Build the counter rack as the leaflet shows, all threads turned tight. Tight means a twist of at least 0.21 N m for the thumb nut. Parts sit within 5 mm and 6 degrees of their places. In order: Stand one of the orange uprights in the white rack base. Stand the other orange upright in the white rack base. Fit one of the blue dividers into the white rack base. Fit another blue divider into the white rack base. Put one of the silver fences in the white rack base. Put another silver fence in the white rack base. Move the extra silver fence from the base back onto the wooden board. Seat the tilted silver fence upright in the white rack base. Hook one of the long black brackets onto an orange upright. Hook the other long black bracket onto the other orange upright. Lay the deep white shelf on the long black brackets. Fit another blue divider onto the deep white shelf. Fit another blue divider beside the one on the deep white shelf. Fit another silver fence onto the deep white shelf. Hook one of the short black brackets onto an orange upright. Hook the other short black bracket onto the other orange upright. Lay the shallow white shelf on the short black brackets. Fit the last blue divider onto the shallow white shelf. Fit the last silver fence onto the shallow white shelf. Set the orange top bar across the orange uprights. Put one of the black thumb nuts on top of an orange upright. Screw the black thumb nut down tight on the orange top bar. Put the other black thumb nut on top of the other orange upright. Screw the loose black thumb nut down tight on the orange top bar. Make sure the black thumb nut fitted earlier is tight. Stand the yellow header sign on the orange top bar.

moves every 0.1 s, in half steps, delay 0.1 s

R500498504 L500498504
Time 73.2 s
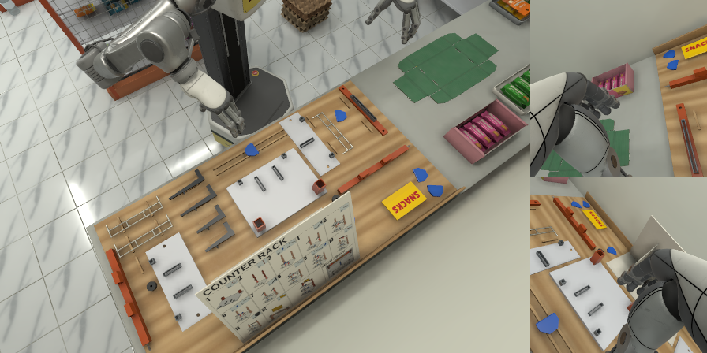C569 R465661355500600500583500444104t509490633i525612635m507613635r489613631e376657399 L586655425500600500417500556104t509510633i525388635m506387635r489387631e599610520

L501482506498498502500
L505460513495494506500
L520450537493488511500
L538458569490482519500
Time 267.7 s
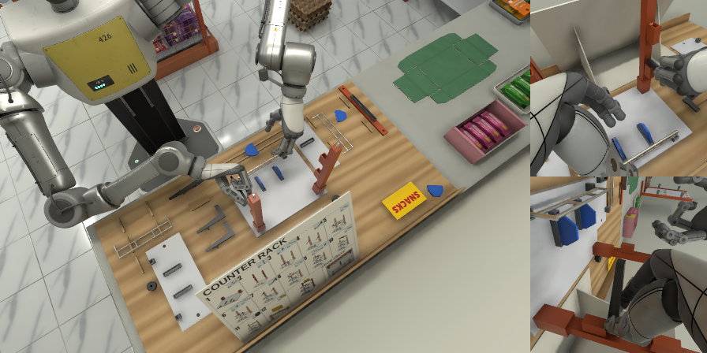C569 R480692306550550429583497556000t517540635i518560636m507549568r489547560e356691302 L499681348455589498464484592058t513486634i526413635m507412636r489456571e505597453

Rt499492500i499508500m500501503r500498504
Rt498489500i498512500m500498507r500499505
Rt499492500i499508500m500496507r500499506
Rm500499506r500499506
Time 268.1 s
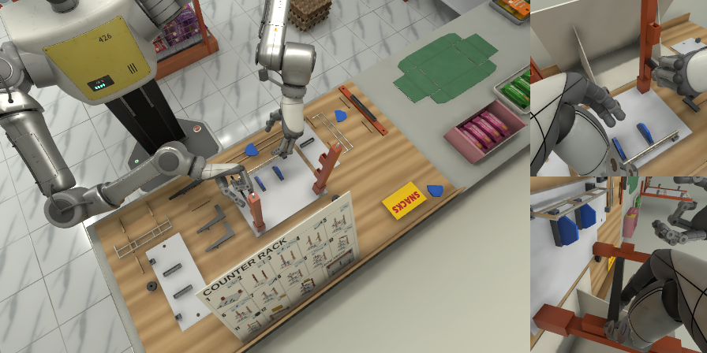C569 R480692306550550429583497556009t516533634i517568635m507549571r489545563e356691302 L499681348455589498464484592058t513486634i526413635m507412636r489456571e505597453

Rm500501504r500499505
Rm500501504r500498504
hold
hold
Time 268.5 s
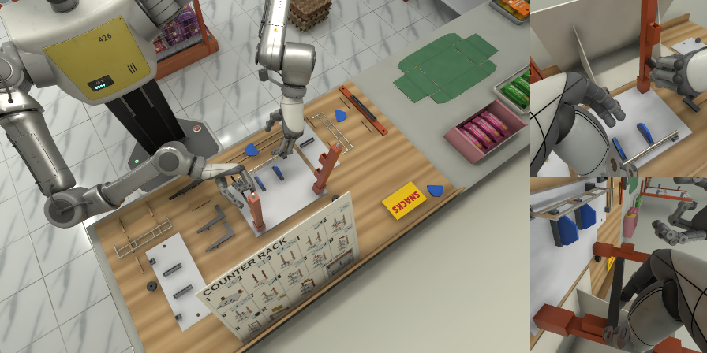C569 R480692306550550429583497556014t515529634i516572635m507547579r489544570e356691302 L499681348455589498464484592058t513486634i526413635m507412636r489456571e505597453

R488490513m500500501
R479480526
R474468535
R474458535
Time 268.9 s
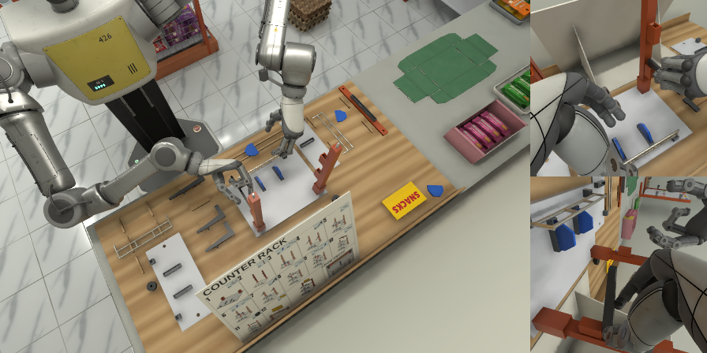C569 R478690309550550429583497556014t515529634i516572635m507547580r489543571e355691302 L499681348455589498464484592058t513486634i526413635m507412636r489456571e505597453

R479456528
R484460520
R491474511
hold
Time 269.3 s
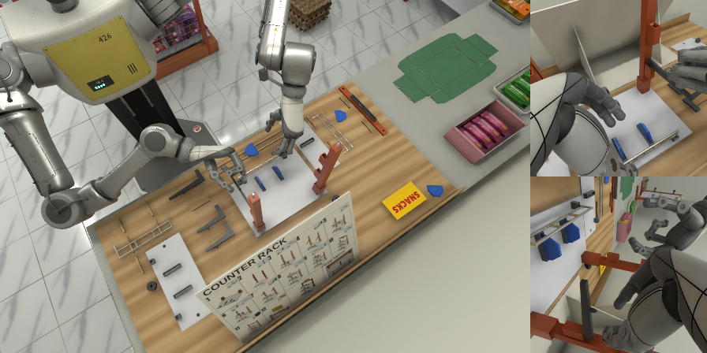C569 R474682315550550429583497556014t515529634i516572635m507547580r489543571e357688301 L499681348455589498464484592058t513486634i526413635m507412636r489456571e505597453

R498496500
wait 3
Rt500499500i500502500m500500501
Rt498491502i500512502m499500510
Rt496477502i504526502m498515537
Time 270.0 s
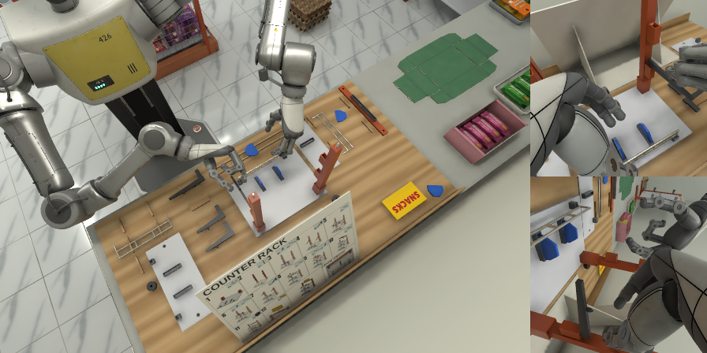C569 R474681315550550429583497556015t515529634i516573636m507547581r489543571e357687300 L499681348455589498464484592058t513486634i526413635m507412636r489456571e505597453

Rt495467500i508534500m497545551
Rt496472497i507524498m499560541
Rt497482497i506515497m502544518
Rm503524502
